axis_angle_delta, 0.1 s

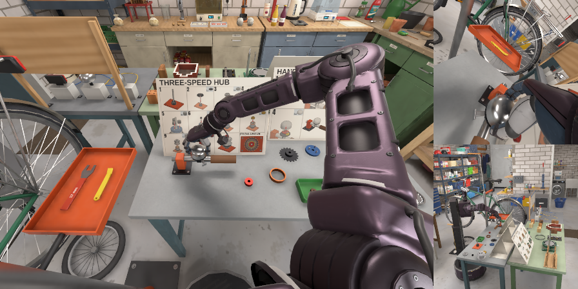R 497 -157 99, 1 -1 -100, 55 83 0, 51, tips 13 8 105, 20 71 105, 5 71 105, -8 34 50, -18 33 45. Base. Head -27 47. Camera 121 -39 552, 61 -31 -73, -45 -89 0

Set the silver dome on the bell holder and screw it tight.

position: -0.1 0.0 0.1; rotation: 0.02 0.04 -1.00 13.5; gripper: 3.6; thumb: 0.1 2.2 -0.3; index: -0.1 -1.1 -0.1; middle: 0.0 -1.1 -0.2; ring: 0.0 0.0 -0.1; little: 0.0 0.0 -0.1
base: 0.0 0.0 0.0
